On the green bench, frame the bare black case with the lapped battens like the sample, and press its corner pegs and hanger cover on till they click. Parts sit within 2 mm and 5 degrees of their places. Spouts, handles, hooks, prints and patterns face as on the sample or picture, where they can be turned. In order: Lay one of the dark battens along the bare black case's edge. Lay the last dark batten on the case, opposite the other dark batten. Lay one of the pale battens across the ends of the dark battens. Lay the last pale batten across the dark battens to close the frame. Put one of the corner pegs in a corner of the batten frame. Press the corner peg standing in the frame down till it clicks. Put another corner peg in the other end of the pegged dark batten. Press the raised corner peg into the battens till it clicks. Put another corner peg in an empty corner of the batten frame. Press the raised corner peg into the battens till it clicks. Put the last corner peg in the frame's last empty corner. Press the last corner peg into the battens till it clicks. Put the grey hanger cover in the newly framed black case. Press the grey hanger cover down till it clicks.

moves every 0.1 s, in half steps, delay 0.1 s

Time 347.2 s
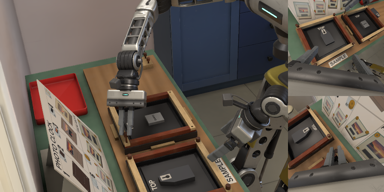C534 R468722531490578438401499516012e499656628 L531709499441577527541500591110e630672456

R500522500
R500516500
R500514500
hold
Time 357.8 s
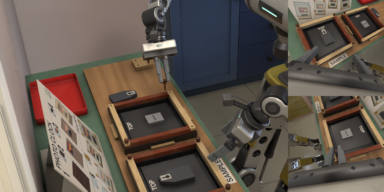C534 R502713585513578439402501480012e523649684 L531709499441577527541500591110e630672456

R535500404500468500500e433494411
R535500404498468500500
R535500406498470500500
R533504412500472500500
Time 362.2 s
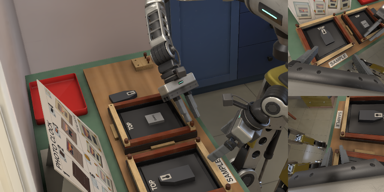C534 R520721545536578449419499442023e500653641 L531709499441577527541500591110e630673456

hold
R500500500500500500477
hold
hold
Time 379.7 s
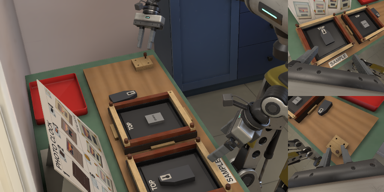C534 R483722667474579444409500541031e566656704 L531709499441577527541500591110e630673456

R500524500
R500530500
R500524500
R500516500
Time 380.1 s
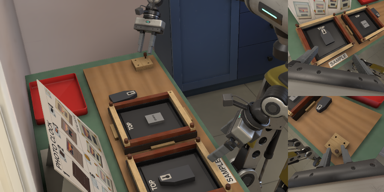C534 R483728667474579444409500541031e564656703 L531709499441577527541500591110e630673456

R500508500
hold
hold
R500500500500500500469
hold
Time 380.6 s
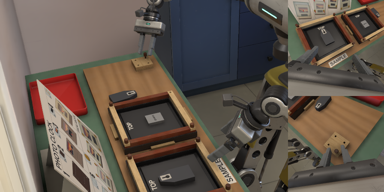C534 R483729667474579444409500541031e563656703 L531709499441577527541500591110e630673456

hold
hold
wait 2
R500494500
R500484500
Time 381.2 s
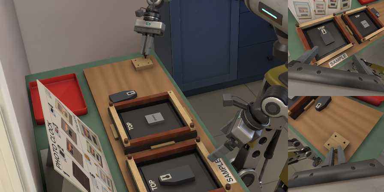C534 R483729667474579444409500541012e563656703 L531709499441577527541500591110e630673456

R500464500
R502448498
R504440486500496500500
R508442468500488500500
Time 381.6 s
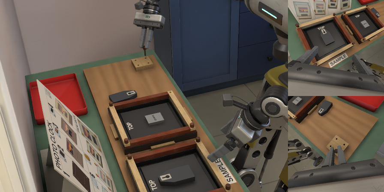C534 R483720666474579444409499541012e566656704 L531709499441577527541500591110e630673456

R517460442500480500500e498500500
R523480418500472498500e482504498
R525492402500468500500
R527498396500466500500
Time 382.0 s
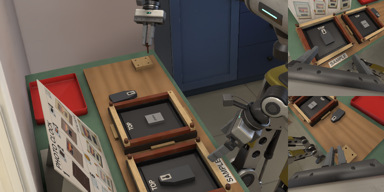C534 R488712649486579440402499522012e563655703 L531709499441577527541500591110e630673456

R529502394500464500500
R529500394500464500500
R529500394500464500500
R529500396498464500500
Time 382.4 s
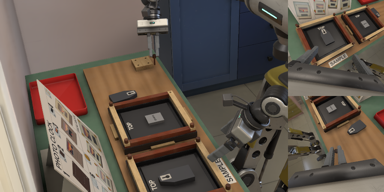C534 R494713628501579439400499498012e554654701 L531709499441577527541500591110e630673456

R527500398498466500500
R527502402500466500500
R523510418500472500500
R517514440500480500500e444494465
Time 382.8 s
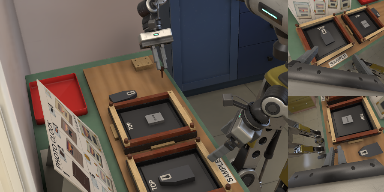C534 R500713606517579441404500471012e536652694 L531709499441577527541500591110e630673456

R508516468500490500500e466494480
R502514488500496500500
R500510498
hold
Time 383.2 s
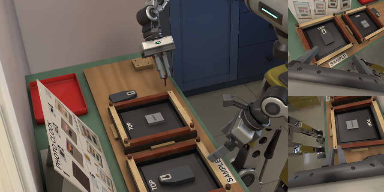C534 R502716600522579443407500464012e528652689 L531709499441577527541500591110e630673456

R500502500
hold
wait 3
R502500496
R506502492
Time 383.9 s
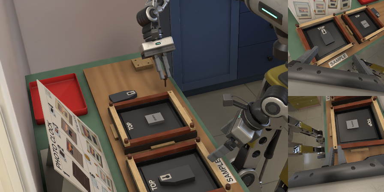C534 R502717600521579443406500465012e528652689 L531709499441577527541500591110e630673456

R512504484
R516504478498500500500
R514506482
R510508488
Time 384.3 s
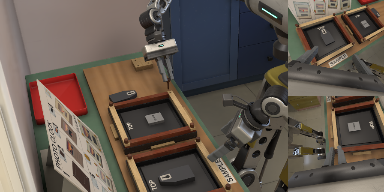C534 R504718596521579442406500465012e527652688 L531709499441577527541500591110e630673456

R504512494
R500514498
R500518500
R500522500
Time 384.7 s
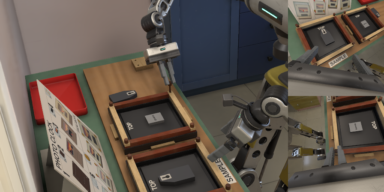C534 R505720595521579442406500465012e526653687 L531709499441577527541500591110e630673456

R500524500
R500524500
R500522500
R498516500
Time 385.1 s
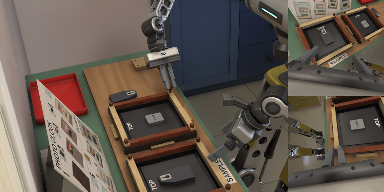C534 R506725595522578442406500465012e524654686 L531709499441577527541500591110e630673456

R498514502
hold
hold
R498510502502500500512
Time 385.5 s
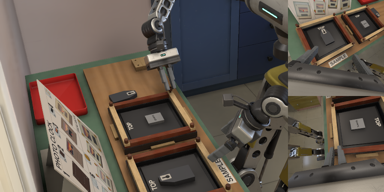C534 R505725595522578442406500465012e524654686 L531709499441577527541500591110e630673456

hold
hold
hold
R502496500
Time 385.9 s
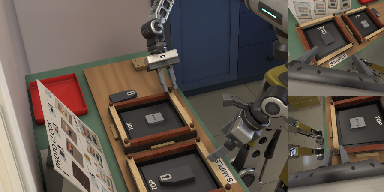C534 R505727595522579442406500465024e524655685 L531709499441577527541500591110e630673456

R500480500
R500466500
R500472500
R500488500
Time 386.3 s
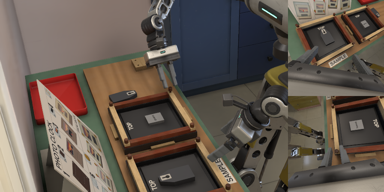C534 R505722595522579442406500465024e525654686 L531709499441577527541500591110e630673456

hold
hold
R500500500500500500476
hold
hold
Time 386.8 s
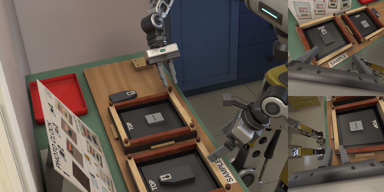C534 R505721595522579442406500465023e525653686 L531709499441577527541500591110e630673456

hold
R500502500
R500514500
R500526500
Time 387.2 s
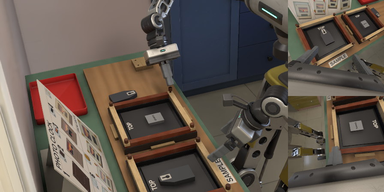C534 R505722595522579442406500465000e525653686 L531709499441577527541500591110e630673456

R500528500e490502492
R502534502e490500492
R500534502
R500538502
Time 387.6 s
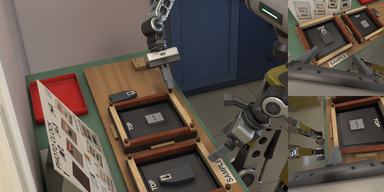C534 R505725595522578441407499465000e524653686 L531709499441576527541500591110e630673456

R500542504
hold
R500532502
R496502500500500500510
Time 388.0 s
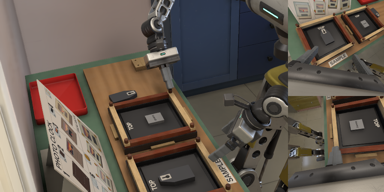C534 R505725595522577440407499464000e524654686 L532709499441576527541500591110e630673456

R496504500500500500505
hold
R498504498
hold
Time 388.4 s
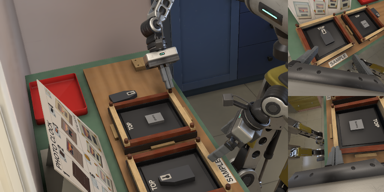C534 R505724595522577440407499464001e525654686 L531709499441577527541500591110e630673456

R498500500
R498490500
R496476500500502500500
R492464500502506500500
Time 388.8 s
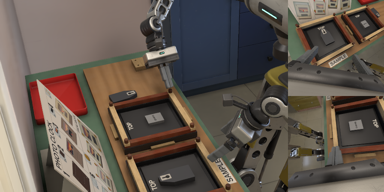C534 R504723595522577441407499465000e525653686 L531709499441577527541500591110e630673456

R486466502506514498540
R474480504508524496540
R466492504510530496540
R464500504510534494540
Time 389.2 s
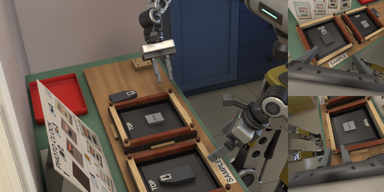C534 R500717595515580442403503478040e526652687 L531709499441577527541500591110e630673456

R462504504510534494530
R462506506512534496500
R462506506512534496500e488486488
R462506506512536494500
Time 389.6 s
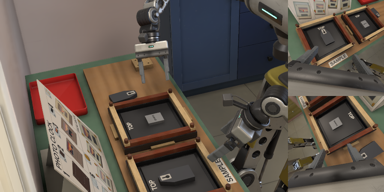C534 R492718596504584446400507504070e525651686 L531709499441577527541500591110e630673456

R462506508512536494500
R464506508512534494500 L500502500
R464506508512534494500
R464506506512534496500
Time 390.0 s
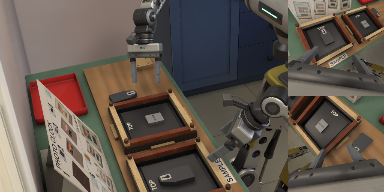C534 R483719598494589456407510534070e520648682 L531709499441577527541500591110e630673456

R462506508512536496500
R464504508512536494500
R464504508512534494500
R464506508512534496500
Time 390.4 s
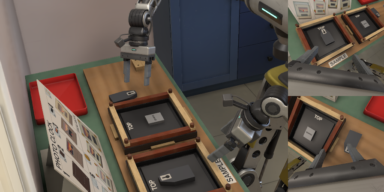C534 R475720599487593465418510556070e517647678 L531709499441577527541500591110e630673456

R466506508512534496500e478486470
R466504508512536494500
R466504508512536494500
R466504508512534494500
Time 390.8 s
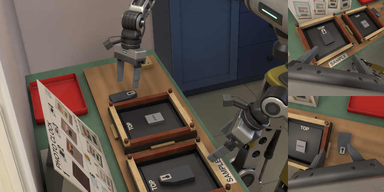C534 R468721601484596478436506576070e513644672 L531709499441577527541500591110e630673456

R468506508510532496500
R470510506510530496500
R476520506510526496500
R484532504506518498500
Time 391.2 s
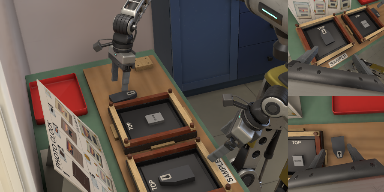C534 R461723603483598490456502590070e508643665 L531709499441577527541500591110e630673456

R490534504504510500500
R496528502
R498518500500500500500
R500512500
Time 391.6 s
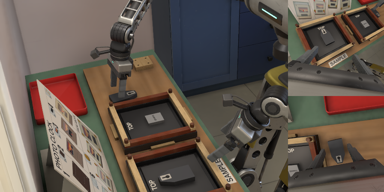C534 R459730603484598494462499593070e506646660 L531709499441577527541500591110e630673456

hold
R500502500
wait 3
R502506500
R504512500
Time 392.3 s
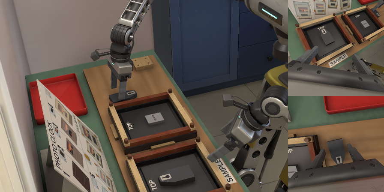C534 R459731603484598494462500593070e506647660 L531709499441577527541500591110e630673456

R504522502
R502528502
R500524500
R500516500
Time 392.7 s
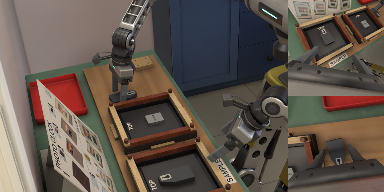C534 R459735604484598494462500593070e505649660 L531709499441577527541500591110e630673456

R500508500
R500502500
hold
R500500500500500500460
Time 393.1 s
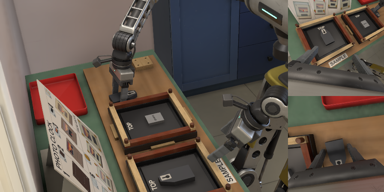C534 R459737603484598494462500593070e505650659 L531709499441577527541500591110e630673456

R500500500500500500460
R500500500500500500460
R500500500500500500490
R500498500500500500490
R500490500500500500490e502488502
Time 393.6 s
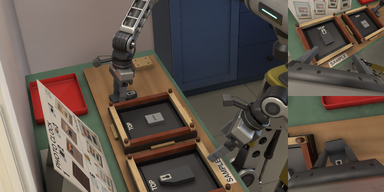C534 R459738604484598494462500593051e505650659 L531709499441577527541500591110e630673456

R500476500
R500454498
R500438498500498500500
R504440496500492498500
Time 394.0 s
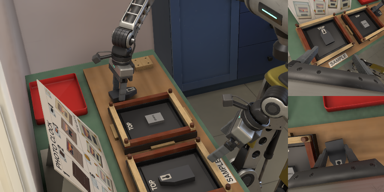C534 R459732603483598494462500593051e506646660 L531709499441577527541500591110e630673456

R506450494500486498500
R508470490500476500500
R510486484500468500500
R512498482500466500500
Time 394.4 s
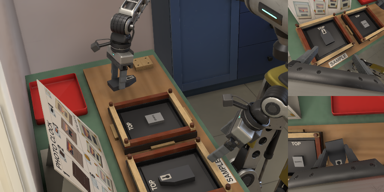C534 R461721602485598492452500588051e507643663 L531709499441577527541500591110e630673456

R514502482500464500500
R514500482500462500500e498498496
R514500480500462500500e496496492
R512500482500464500500
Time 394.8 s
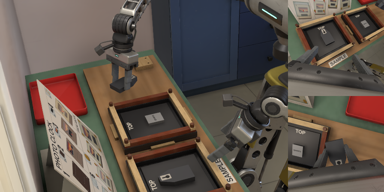C534 R464721598488598488430500571051e507643662 L531709499441577527541500591110e630673456

R512500484500464498500
R512500482500464500500
R514500482500464500500
R514500482500464500500
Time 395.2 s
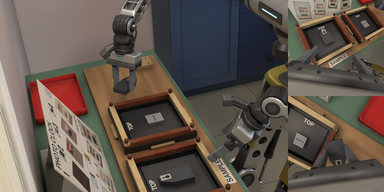C534 R466721594491599485413500549051e506643661 L531709499441577527541500591110e630673456

R514500482500464500500
R514500482500462500500
R514500484500462500500
R512500484500464498500
